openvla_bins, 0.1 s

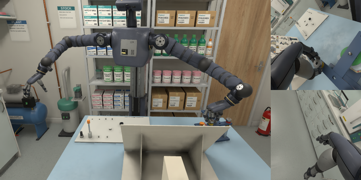R -680 19 1107, -1 93 37, -70 25 -67, 96, tips 15 -12 123, 21 106 124, 4 106 125, -13 107 122, -28 104 102. L 418 167 879, -1 93 37, 97 10 -21, 19, tips 16 -29 125, 23 -64 125, 6 -62 126, -10 -43 56, -22 -42 51. Base. Camera 615, 1 -93 -37

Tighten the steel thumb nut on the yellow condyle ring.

128 128 128 128 128 128 255 128 128 128 128 128 128 128 128 128 128 128 128 128 128 128 128 128 128 128 128 128 11 128 128 128 128 128 128 128 128 128 128 128 128 128 128 128 128 128 128
